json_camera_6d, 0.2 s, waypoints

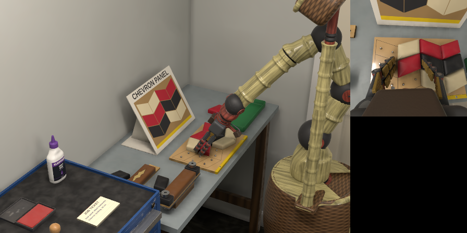R 123 115 2300, -39 59 71, 47 -53 70, 81. Camera 1268, 0 -87 -49
{"arm": {"position": [0.123, 0.115, 2.300], "rotation": [-0.790, -0.609, 0.068, 0.472, -0.533, 0.702], "gripper": 0.081}}

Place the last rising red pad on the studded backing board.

{"arm": {"position": [0.124, 0.096, 2.294], "rotation": [-0.787, -0.613, 0.075, 0.477, -0.526, 0.704], "gripper": 0.081}}
